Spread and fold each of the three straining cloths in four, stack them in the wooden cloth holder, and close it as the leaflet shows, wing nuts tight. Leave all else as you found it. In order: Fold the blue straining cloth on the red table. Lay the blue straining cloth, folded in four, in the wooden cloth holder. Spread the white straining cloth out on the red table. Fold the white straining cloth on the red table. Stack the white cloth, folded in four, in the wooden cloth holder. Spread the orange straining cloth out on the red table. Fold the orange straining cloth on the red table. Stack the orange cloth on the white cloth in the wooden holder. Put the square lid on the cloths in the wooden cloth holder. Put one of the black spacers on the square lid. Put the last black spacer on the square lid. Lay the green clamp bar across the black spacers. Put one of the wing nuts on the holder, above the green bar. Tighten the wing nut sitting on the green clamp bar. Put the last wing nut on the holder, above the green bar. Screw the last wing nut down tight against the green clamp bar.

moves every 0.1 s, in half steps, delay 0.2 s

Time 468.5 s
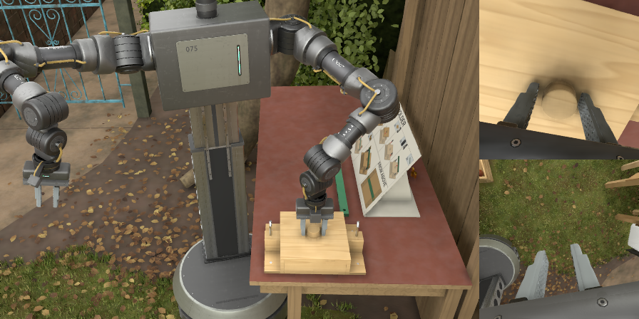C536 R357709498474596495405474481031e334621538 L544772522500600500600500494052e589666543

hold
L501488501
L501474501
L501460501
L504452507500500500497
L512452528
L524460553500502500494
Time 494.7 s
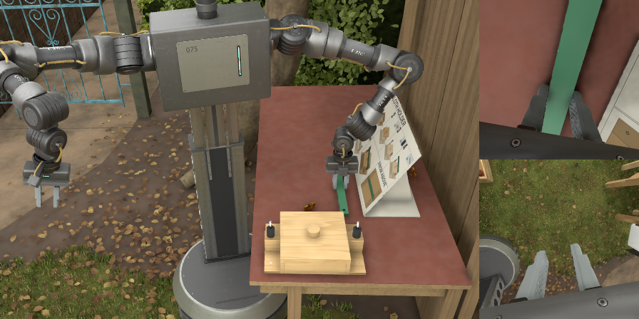C536 R358709498474596495405474481031e334621538 L579789597500600500600500493027e624673608

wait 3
L500488500
L500474500
L500458500
L499448501
L497440500
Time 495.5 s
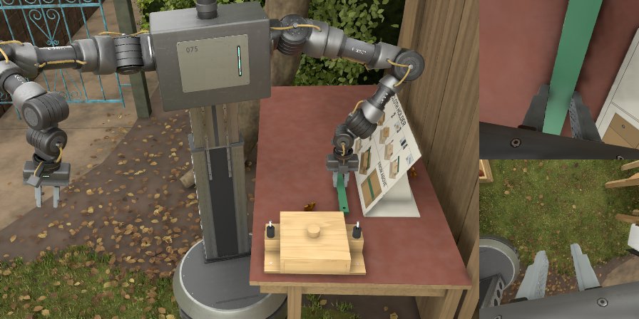C536 R358709498474596495405473481031e334621538 L579786597500600500600500493027e625672609

L494436497501498501500
L490428488500492500500
L485424478500488500500e505468489
L481428468500482500500
L478438460501478501500
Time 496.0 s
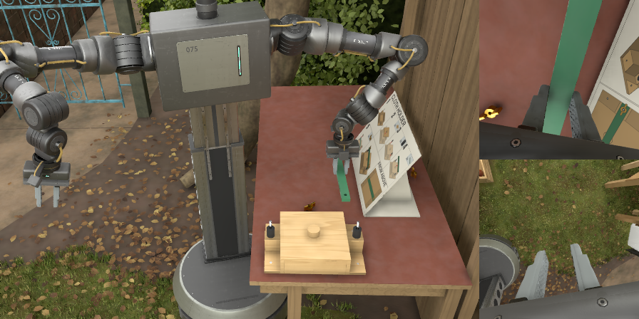C536 R358709498474596495405473481031e334621538 L577769596500600499600500497027e628663614

L476454455503476500500
L476468453501474499500
L475476448500468497500
L473478447500466500500
L470480444500464500500
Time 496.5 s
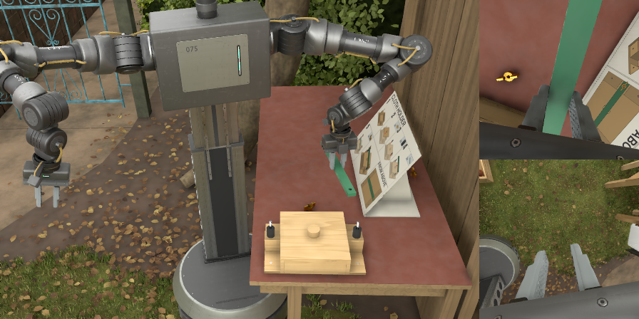C536 R358709498474596495405473481031e334621538 L572756585500600500598500518027e627660601

L470484441500462500500
L470486439500460500500
L470488439500460500500e470486424
L470492439500460500500e468486429
L470494439500460500500e467490436
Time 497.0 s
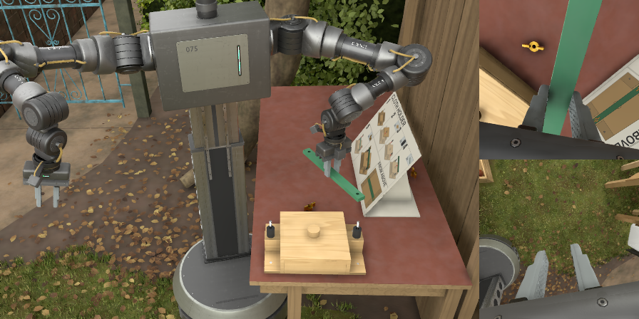C536 R358709498474596495405473481031e334621538 L564751570500600500587500549027e621659581

L472496440500462500500e466492443
L472496440500464500500
L472498437499462501500
L471498434499462501500
L471498434500462500500
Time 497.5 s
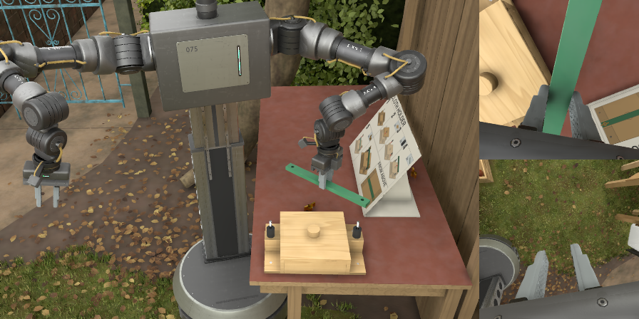C536 R358709498474596495405473481031e334621538 L557750554500600500565500576027e612656564

L471498434500462500500
L474498437499464499500
L476498438499466499500
L479498444500468500500
L480500448499468501500
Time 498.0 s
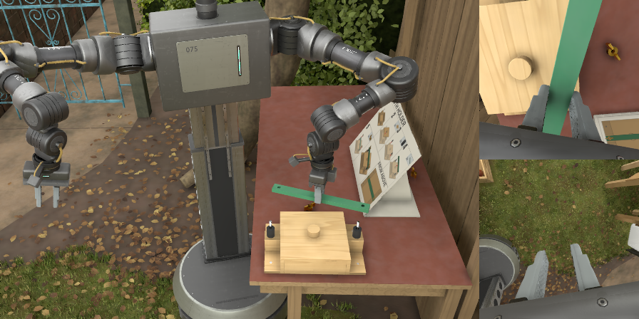C536 R357709498474596495405473481031e334621538 L549750537500600500536500593027e603656553

L483506454499472501500
L486514459500476500500e473504477
L489514468500482500500
L492510479499488499500
L497506492500494500500
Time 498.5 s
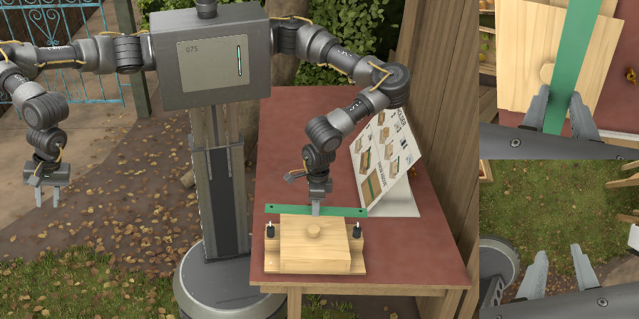C536 R358709498474596495405473481031e334621538 L545752524500600500511500599027e596656546

hold
hold
hold
hold
L500506500
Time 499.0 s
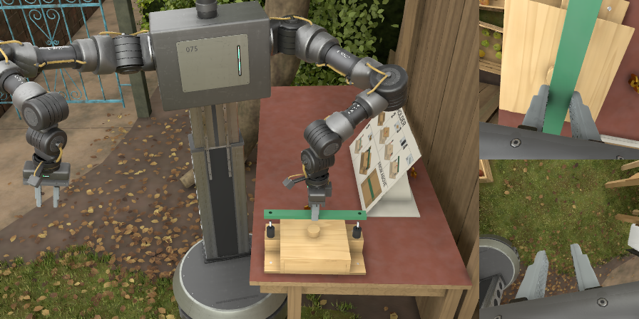C536 R358709498474596495405473481031e334621538 L544753522500600500507500600027e594657545

L500514500
L500520500
L500522500
L500520500
L500516500
